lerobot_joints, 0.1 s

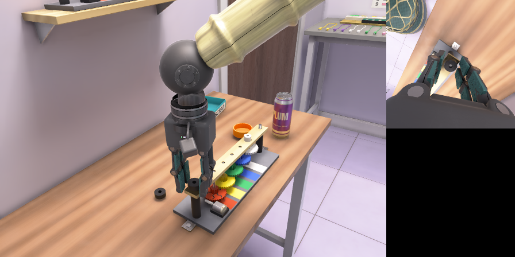R joints 151 -5 41 98 -18 -57 111, 637 159 107, 0 0 -100, 89 46 0, 35. Torso joints 399. Camera 294 456 488, 65 -57 -50, -69 -72 -6
{"j1.pos": 150.5, "j2.pos": -5.3, "j3.pos": 40.6, "j4.pos": 98.0, "j5.pos": -18.0, "j6.pos": -56.8, "j7.pos": 110.8, "grip.pos": 31, "t1.pos": 399.3}

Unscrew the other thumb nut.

{"j1.pos": 153.1, "j2.pos": -8.2, "j3.pos": 37.3, "j4.pos": 98.2, "j5.pos": -12.1, "j6.pos": -55.8, "j7.pos": 124.0, "grip.pos": 31, "t1.pos": 399.3}
